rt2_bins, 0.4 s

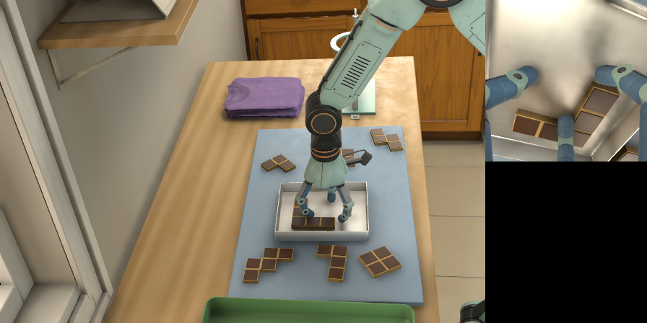R 426 65 894, 1 0 -100, 4 100 0, 62, tips 0 -39 147, 34 20 147, -34 19 147. Base. Camera 201 1163 1868, 28 -76 -59, -96 -27 -12

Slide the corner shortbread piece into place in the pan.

0 139 142 128 128 128 128 143 128 128 128 128 128 128 128 128 128 128 128 128
